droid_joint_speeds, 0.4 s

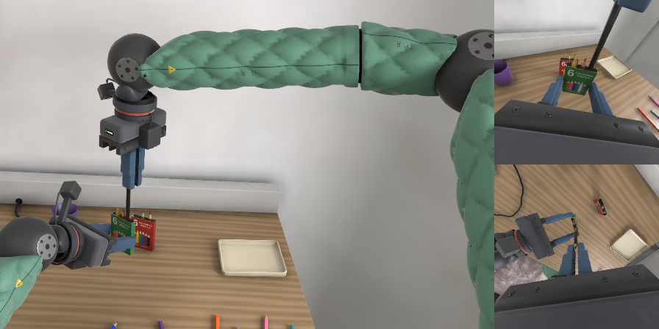R joints -39 135 38 94 -57 79 24, 802 -401 212, 0 0 -100, 9 -100 0, 7. L joints 71 4 -67 80 -92 42 157, 819 -386 92, 9 -92 -39, -100 -9 0, 48. Torso joints 463. Camera 180 185 697, 49 -74 -46, -79 -60 13

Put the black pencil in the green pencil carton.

[-0.01, 0.00, -0.01, 0.01, -0.01, -0.02, 0.00, 0.93, 0.00, 0.00, 0.00, 0.00, 0.00, 0.00, 0.00, 0.59, 0.000]
